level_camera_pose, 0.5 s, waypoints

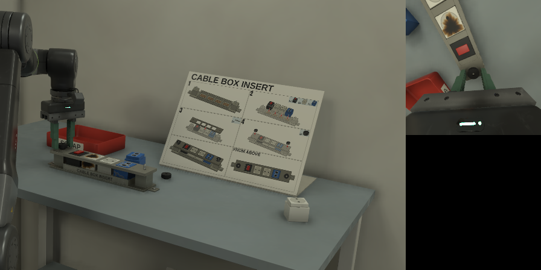R -356 435 1510, 0 100 0, -71 0 -70, 35. Base. Camera 1352, 2 24 97, 100 -8 0
R411609627500600500429500430035 B500500500

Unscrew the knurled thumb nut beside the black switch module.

R411609627500600500411500454000
